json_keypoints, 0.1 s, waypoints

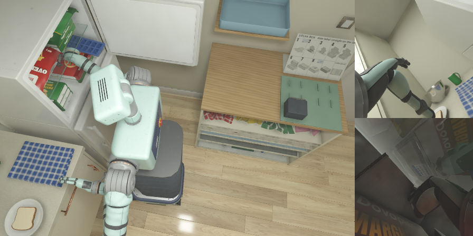R 649 -514 1232, 77 -30 -56, 49 -28 82, 0, tips 18 37 68, 15 39 104, 5 37 62. L 316 229 1114, 88 1 -47, -47 0 -88, 81, tips 13 26 94, 17 -104 94, 4 -104 95. Base. Camera -232 381 2250, 5 -44 -90, -100 -10 -1
{"right": {"points": [556.7, -477.5, 1299.4, 644.3, -510.8, 1223.7, 654.1, -516.5, 1240.2], "thumb": [17.6, 37.0, 67.7], "index": [14.8, 39.2, 103.9], "middle": [5.1, 37.0, 62.2]}, "left": {"points": [210.3, 228.4, 1170.9, 292.4, 229.0, 1070.0, 339.8, 229.2, 1158.7], "thumb": [12.9, 25.7, 94.4], "index": [17.4, -103.7, 94.4], "middle": [3.8, -104.4, 95.4]}, "base": [0.0, 0.0, 0.000]}

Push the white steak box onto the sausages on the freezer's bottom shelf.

{"right": {"points": [560.3, -478.7, 1299.3, 647.6, -511.8, 1223.0, 658.0, -517.8, 1240.5], "thumb": [17.2, 36.1, 67.6], "index": [13.7, 42.8, 105.1], "middle": [5.1, 36.4, 62.6]}, "left": {"points": [210.5, 229.2, 1171.4, 292.8, 229.5, 1070.7, 340.0, 229.2, 1159.5], "thumb": [12.9, 26.2, 94.4]}}
